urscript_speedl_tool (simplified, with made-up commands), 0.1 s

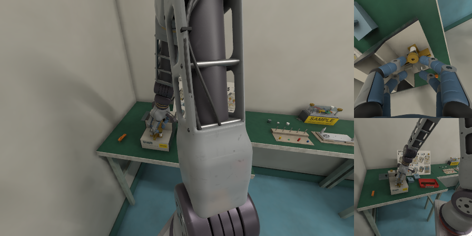R -100 456 537, -22 96 18, -61 0 -79, 27, tips 18 -21 147, 18 21 146, -18 21 146, -18 -21 146. Base. Head -50 37. Camera 1388, 0 60 80, 100 0 0

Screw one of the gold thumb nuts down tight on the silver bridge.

speedl(in_tool([0.002, 0.010, 0.005, -0.11, 0.00, -0.40]), a=5)
rq_move(201)
set_thumb([0.000, 0.000, 0.000])
set_index([0.000, 0.000, 0.000])
set_middle([0.000, 0.000, 0.000])
set_ring([0.000, 0.000, 0.000])
set_base([0.000, 0.000, 0.00])
set_head([0.00, 0.00])
